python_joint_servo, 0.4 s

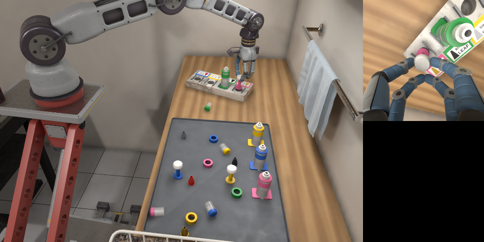R joints 55 73 44 0 63 -82, 620 -634 106, 0 0 -100, 90 44 1, 25, tips 19 -22 146, 18 19 146, -18 7 146, -18 -3 146. Torso joints 562. Base. Camera -582 -596 739, 78 17 -60, 20 -98 -1
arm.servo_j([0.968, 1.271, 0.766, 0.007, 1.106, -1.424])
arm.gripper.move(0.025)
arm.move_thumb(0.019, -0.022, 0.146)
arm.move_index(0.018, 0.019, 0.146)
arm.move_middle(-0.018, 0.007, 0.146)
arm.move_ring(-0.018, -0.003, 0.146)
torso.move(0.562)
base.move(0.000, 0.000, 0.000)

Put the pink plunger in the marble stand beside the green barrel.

arm.servo_j([0.963, 1.292, 0.773, -0.001, 1.062, -1.416])
arm.gripper.move(0.010)
arm.move_thumb(0.019, -0.012, 0.142)
arm.move_index(0.018, 0.003, 0.140)
arm.move_middle(-0.018, -0.008, 0.139)
arm.move_ring(-0.018, 0.013, 0.137)
